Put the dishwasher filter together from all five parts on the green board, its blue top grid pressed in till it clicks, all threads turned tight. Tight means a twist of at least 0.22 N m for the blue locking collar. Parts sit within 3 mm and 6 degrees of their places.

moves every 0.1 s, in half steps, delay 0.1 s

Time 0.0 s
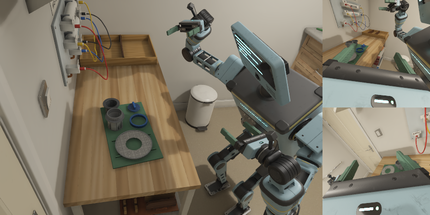C541 R528618505435508424429531564110e563681584 L579655401450508586586516549110e633724352

hold
B501499500
B502495500
B505490500
B507485501
B509481501
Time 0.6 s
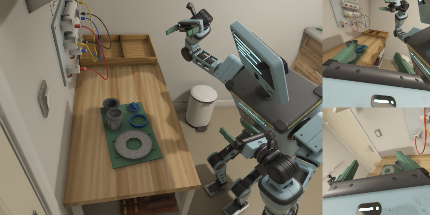C541 R526618506435508424429531564110e561681586 L577655402450507586586516549110e631724353

B511477501
B513473501
B515470501
B516467501
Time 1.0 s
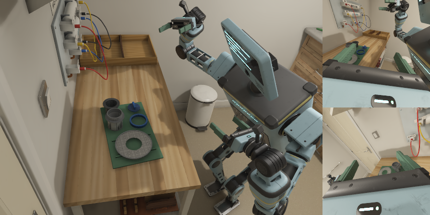C541 R517618511435508424429531564110e552681592 L569655408449507586586516549110e623724359

B517465501
B518464501
B518464501
B518464502
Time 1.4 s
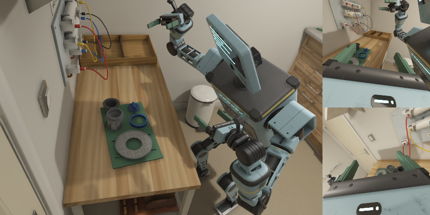C541 R503618521435508424429531563110e537681601 L555655417449508586586516549110e609724369

B518464502
B517465501
B516467501
B515469501
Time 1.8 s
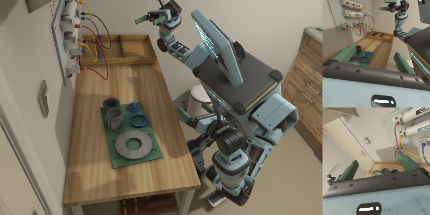C541 R488618530436508424429531563110e522681610 L540655427449508586585516550110e595724378

B513472501
B512476501
B510481501
B508485501
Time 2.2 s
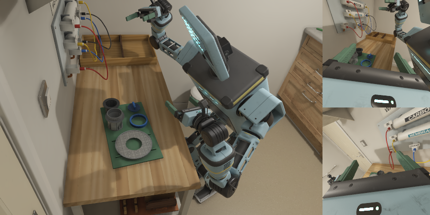C541 R476618537436508423429531563110e510681617 L529655435449508585585516550110e584724386

B505489500
B503493500
hold
hold
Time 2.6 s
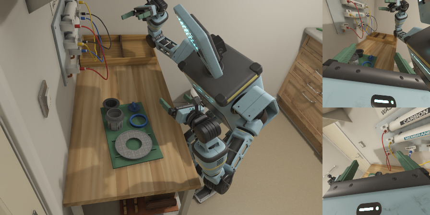C541 R471618540436508423428531563110e505681620 L524655438448508585585516550110e579724389

hold
hold
hold
hold
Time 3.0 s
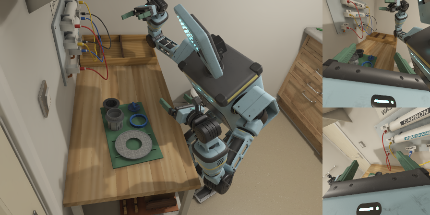C541 R472618540436508423428531563110e505681620 L524655437448507585585516550110e579724389

R500502498
R499506496500500498500
R495512493499500494500
R496516491500500492500e489506492
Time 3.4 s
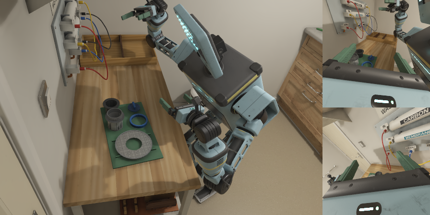C541 R471619539436509423429532563110e505681620 L524655437448508585585516550110e579724389

R494520487500500492500e484510487
R495522483500498490500e483508484
R494528478500498488500e483510484
R495530473501498486500e479508482
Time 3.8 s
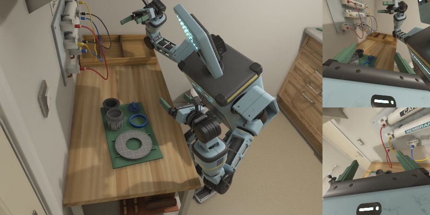C541 R470623536438513423431537562110e502682618 L524655437448508585585516550110e579724389

R498532467503498484500e474504477
R501532462503498486500e474502475
R504534458505498487500e473500472
R507534454507498487500e468500467
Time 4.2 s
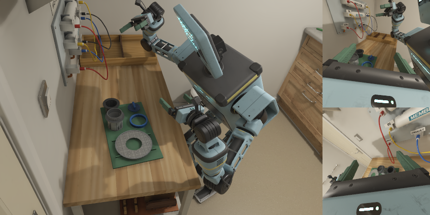C541 R470631529440521422435543562110e497684613 L524655437448508585585516550110e579724389

R512532451507498487500e468494465
R516530450509498487500e470488468
R518528451510500490500e469482463
R520528449510500492500e471478462
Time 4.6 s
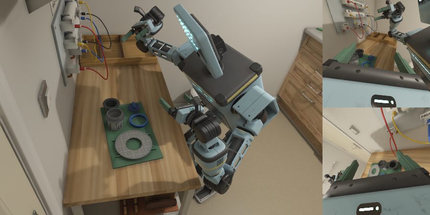C541 R472638518444531423438546564110e490682606 L524655437448508585585516550110e579724389

R522526451511500494500e473476462
R523524456513502496500e475470462
R525522458513504498500e476468465
R524520462512504500500e483462464
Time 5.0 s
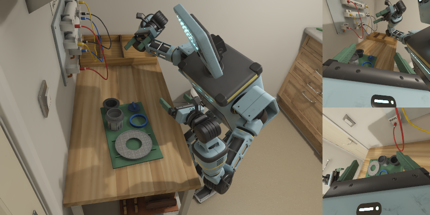C541 R477643508444540428441542569110e484676597 L524655437448508585585516550110e579724389

R523518468512504502500e486464469
R522516474512504502500e489464475
R517516477511506504500e493464474
R514512480511506504500e494464478
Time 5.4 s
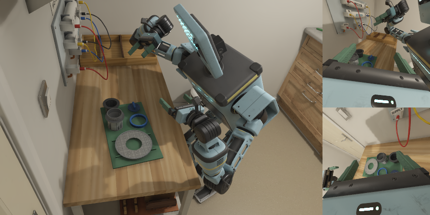C541 R482647501441546434443535575110e481669590 L524655437448508585585516550110e579724389

R513510484509504504500e498468481
R510508490507504505500e501472486
R507506493505504505500e500480492
R505506495504504503500e500484490
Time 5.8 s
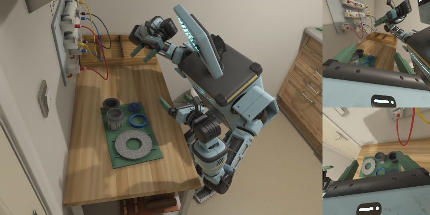C541 R484649498436547439445527579110e480661586 L524655437448507585585516550110e579724389

R505504497e502488492
R502502498502502500500
hold
hold
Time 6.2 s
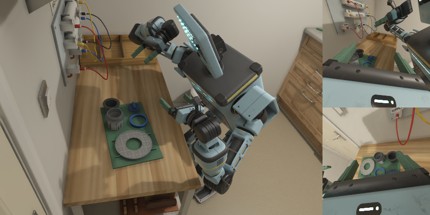C541 R485650497435548441446525580110e480659585 L524655437448508585585516550110e579724389

R505514485502500498500 L498516481492504498460
R511530467505502495500 L494534460484508499460
R517548446510502492500e487480440 L488552436478512500460
R521558435512504490500e487472430 L488562426474516499500
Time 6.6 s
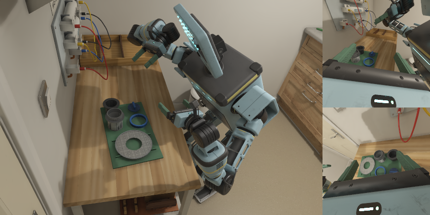C541 R487655493436551443448524582110e478658580 L523660432452515587587519545110e580723388

R524562431512504490500e491470423 L488562426472520499500
R524564431513504488500e495472420 L488562428470520498500e522460460
R521564433513506488500e495486413 L489560431470520496460e534448450
R524564431513506488500e499486412 L491556431470520496472e530442453
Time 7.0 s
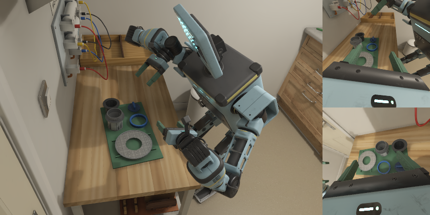C541 R491668478438562451453520586110e476652564 L521674415466534588593526527073e584718382

R524564431512504490500e506484416 L490552437472520499500e518442463
R523564433512504490500e508496416 L489550441472520499500e510442469
R525564434513504488500e509512412 L491546443472522499500e501440476
R524564431513504488500e511520413 L490544445472522499500e495440483
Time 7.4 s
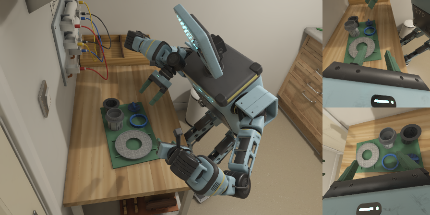C541 R497683463442571460458515589110e477650544 L519685401480552583596527506052e588705373

R524564431513504488500 L490542445472520499500e493442486
R523564433512504490500 L490542447471518500500e492446490
R525564434512506490500 L489540451469518500500e487450495
R525564436513506488500 L490534455469520500500e484450499
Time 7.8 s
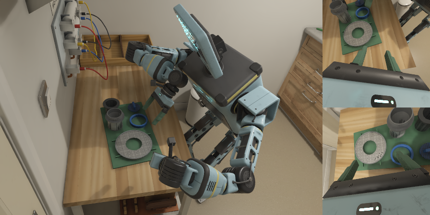C541 R502697448447579470462510592110e480655525 L517695390493568573596526485052e587693370

R522572441515506487500 L492530460472520499500e484450501
R518574451515506485500 L491524464472520499500e483450503
R514564468513504486500 L494520470472520497500e483452505
R509548485510504490500 L494516476474520497500e482460507
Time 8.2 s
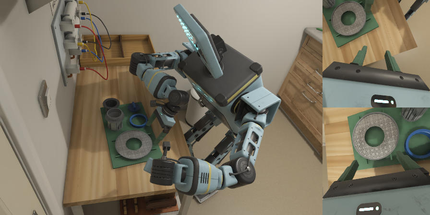C541 R506712436454587482467503595110e486663509 L515701381504582557592519466052e583682370

R503524496505502495500 L496508487484512499500e489474504
R500508500 Le496494501
R500500500500500500500
hold
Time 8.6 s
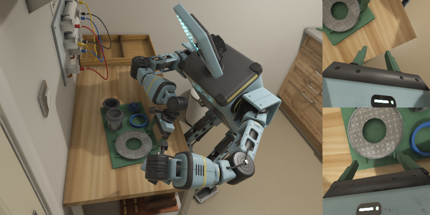C541 R507717435457589486469500595110e488666506 L515702378509587548589515458052e581676371

hold
R498512510
R497526518500502500500
R497532514
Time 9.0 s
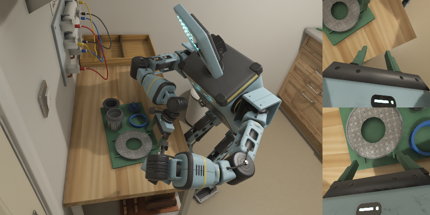C541 R507719436457589486469500595110e487667507 L515702378509587548589515458052e581677371

R499528504
R500516500
hold
hold
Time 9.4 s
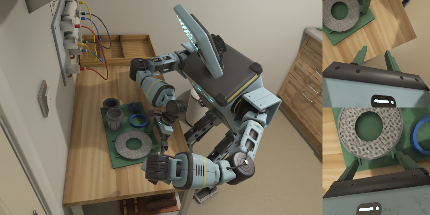C541 R507724437457589486470500595110e486670508 L515702378509587548589515458052e581677371

R500500500500500500478
hold
hold
hold
hold
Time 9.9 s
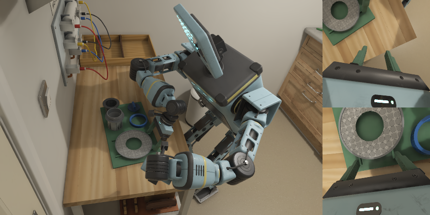C541 R507724437457589486470500595101e486670508 L515702378509587548589515458052e581677371

hold
R529500500500498500500 L500500498492506500500e498488500
R557502501500494500500 L501502496484510499500e500474500
R579502501500492500500 L501500496482512498500e502470502
R584502500500492500500e532482461 L503500495484512501500e502472500
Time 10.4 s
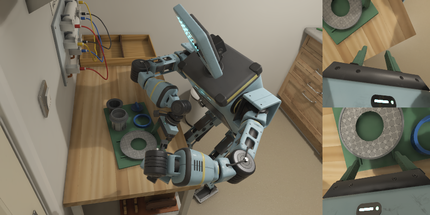C541 R514724437457589485467500595101e488670505 L515703378511590541587511452052e581674371

R586502501500492498500e538470461 L501502494484512501500e500474500
R582502500500492498500e541480459 L501502494484512499500e504472503
R571502502500494498500 L501502496484512499500e497468504
R553502500500494498510 L501500496484512499500
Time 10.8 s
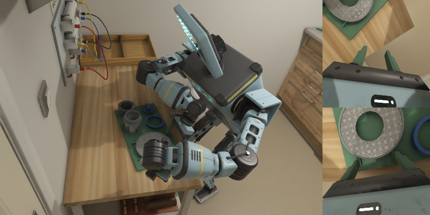C541 R532723437458589483463500593101e495666497 L515703377515595528582504444052e581668372

R529502500 L500500498490508498500
hold
hold
hold
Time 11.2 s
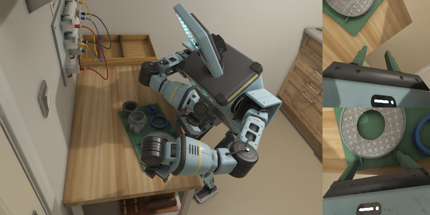C541 R537724438458589482461500592110e499666493 L515703376517596522580500440052e580665372

R500502500
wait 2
R497486504500496498460 L492506519e500486502
R496472509503490496460 L484514542e493482507
R491470516505482493460 L475520562e484496511
R488476522508472491490 L469522573e473506515
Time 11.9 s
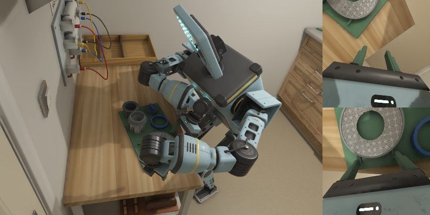C541 R537721439460590482457499590101e498665495 L513705381517596522580500440052e580663373

R488484528508468491490 L466528579e470508519
R488486530510468492490 L466526579
R488482530510468492500 L469526575
R488482530509468494500 L470524570
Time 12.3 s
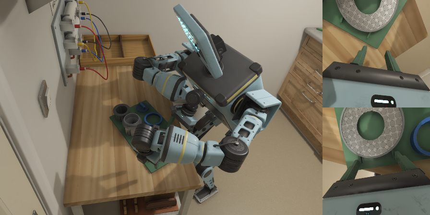C541 R534717444472594479438499579101e490664504 L506710397517596522580499440052e573664377

R488484528507470493500 L477518553
R489486524507472495500 L485510534
R495490513505482497500 L495504517
hold
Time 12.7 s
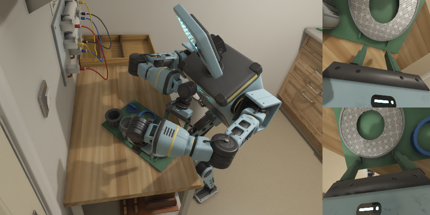C541 R532714450482596478422500562100e484665513 L501714409517596522580499440052e566666381

hold
hold
hold
R516498509500504500500 L512500513500502500500
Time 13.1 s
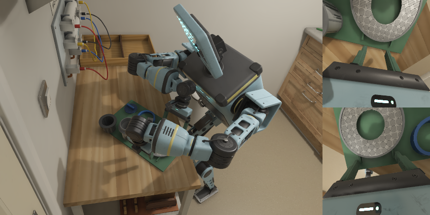C541 R532714451483596478420500560100e483665513 L501714410517596522580500440052e566666382

R531498518500506500500 L522500525500506500500
R524496515 L517500520
R509496506
hold
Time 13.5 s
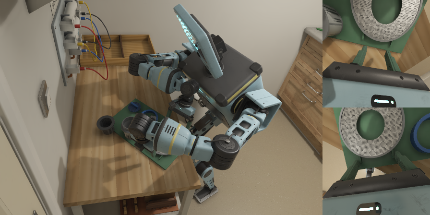C541 R536714453483596479422500562100e484665512 L504714413518596521578500438052e568667381

L500500500
hold
hold
R500498500498500500500
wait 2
R515496507498504498500 L512500511500504500500
